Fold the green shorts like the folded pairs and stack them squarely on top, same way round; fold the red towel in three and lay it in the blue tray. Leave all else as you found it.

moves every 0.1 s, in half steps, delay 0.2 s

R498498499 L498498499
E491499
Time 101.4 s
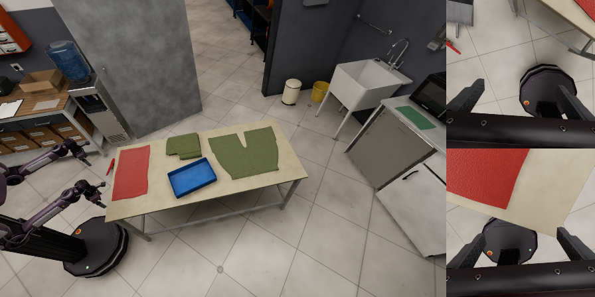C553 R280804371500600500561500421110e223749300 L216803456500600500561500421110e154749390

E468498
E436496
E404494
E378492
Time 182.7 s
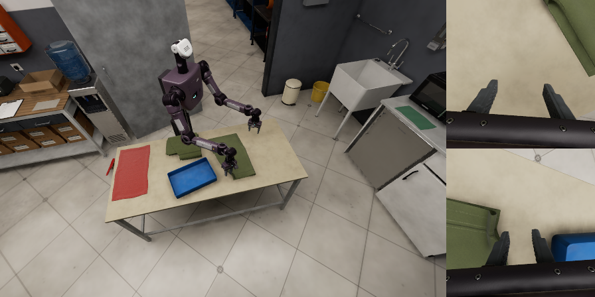C553 R500816426490597476421478443034e424766479 L559809530500600500408500540070e486759585

R504490514500472500506
R504492515500472500500
R504492515501470502508
R507492517501470502500
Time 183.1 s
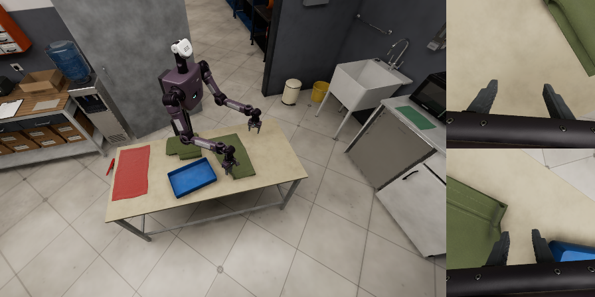C553 R501814428495597474434478429034e422767481 L559809530500600500408500540070e486759585

R508492518503472501500
R509492520503472501500
R509492520501470502504
R509492522501470502500
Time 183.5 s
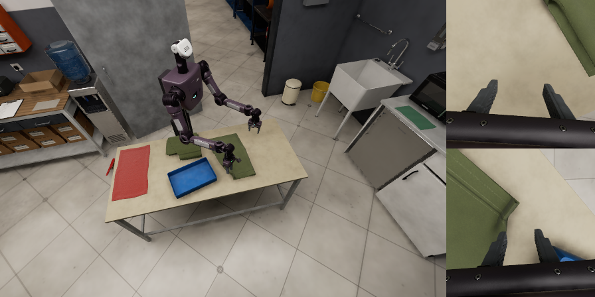C553 R503813431500597475452478415042e421768483 L559809530500600500408500540070e486759585

R513492525503470501500
R514494527503470501500
R516494526502472504504
R516494526502472504500
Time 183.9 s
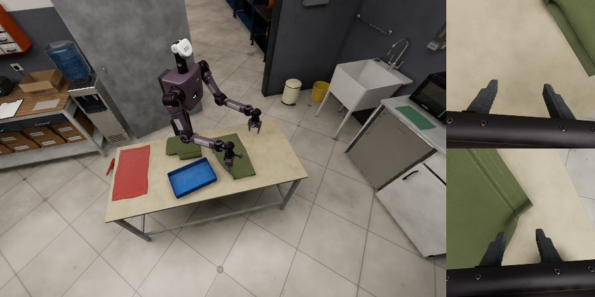C553 R506812437505597477476479405046e421769486 L559809530500600500408500540070e486759585

R516494528503470503500
R515494530503470503500
R518494531503470503504
R518494531503470503500
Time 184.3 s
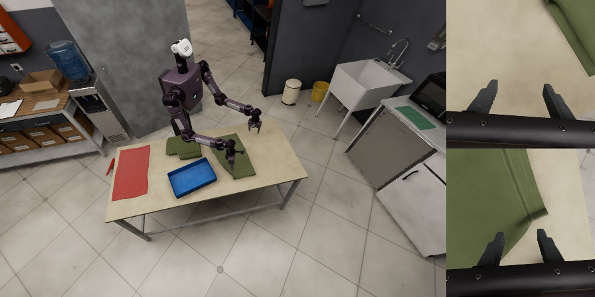C553 R509811442507598480496481402050e423769488 L559809530500600500408500540070e486759585

R519494533502470504500
R521494534502470504500
R522496536503470503504
R523496538503470503500
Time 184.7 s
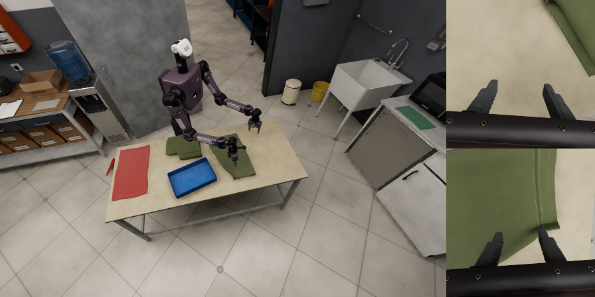C553 R514810449508598484520483404054e426769491 L559809530500600500408500540070e486759585

R523496538504470505500
R523496538504470505500
R524496540502470506504
R526496541502470504500
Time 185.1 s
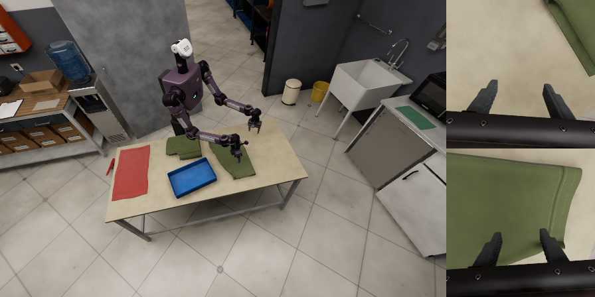C553 R520810458508599490545487412058e432767494 L559809530500600500408500540070e486759585

R527496543503470503500
R525496544504470505500
R528496545504468505504
R528498545504468505500
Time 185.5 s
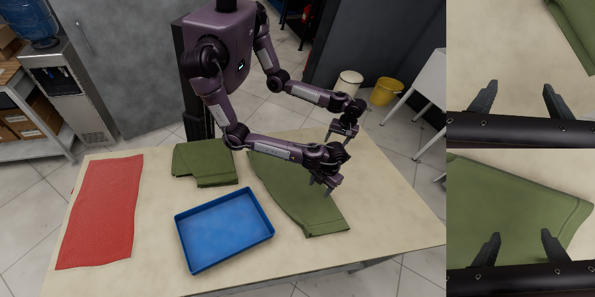C550 R604696361506600493560491421062e517652396 L640696422500600500411500545070e570645481

R531498545503470505500
R531496545503470505500
R534496546504468504504
R534498546504468504500
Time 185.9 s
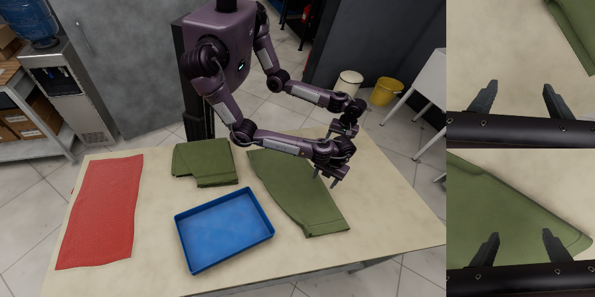C550 R610696370503600496576495435066e522649397 L640696423500600500411500545070e570645481

R531498545504472504500
R519498529502482504500
R504496509500494500500
hold
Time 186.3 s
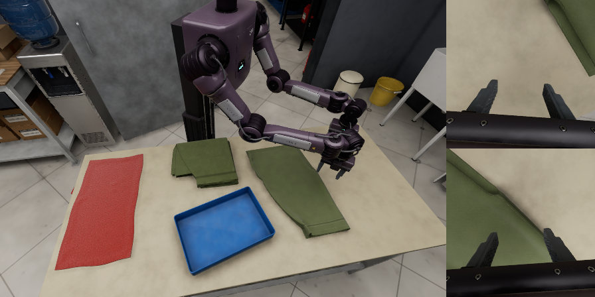C550 R618696379499600500589501455070e532643398 L640696423500600500411500545070e570645481

R496498500
hold
hold
hold
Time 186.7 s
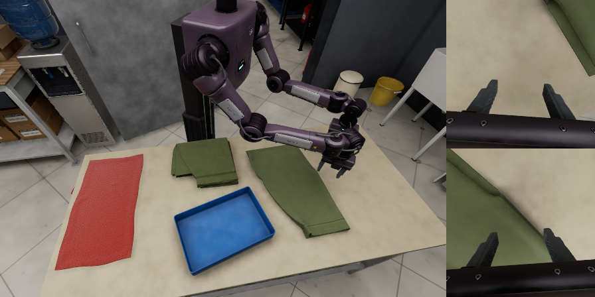C550 R618696379500600500589500455070e531643398 L640696423500600500411500545070e570645481

R497500499
hold
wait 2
B500502498
B499507491
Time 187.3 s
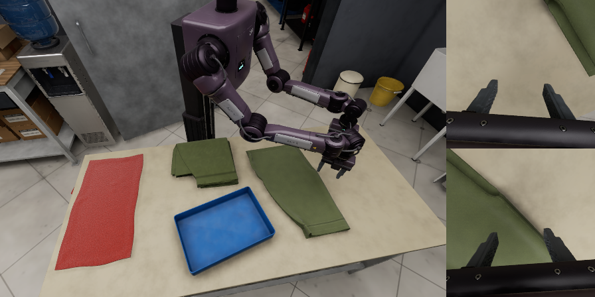C550 R618696379500600500589500455070e531643398 L640696423500600500411500545070e570645481

B498514481
B497521470
B496527461
B496534453
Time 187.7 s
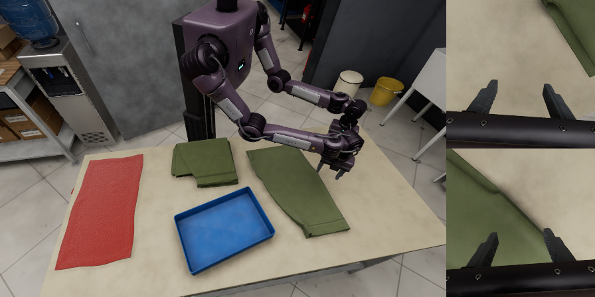C550 R616696377500600500587500451070e529643401 L639696420500600500413500549070e572645483

B495540445
B495544438
B495548432
B495551428
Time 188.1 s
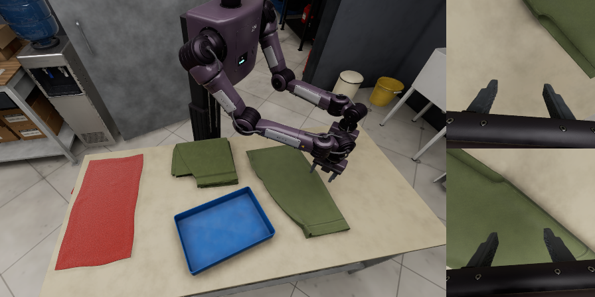C550 R607696375500600500580500440070e525643409 L636696415500600500420500560070e578645485

B495553425
B495555423
B495556422
B495555422
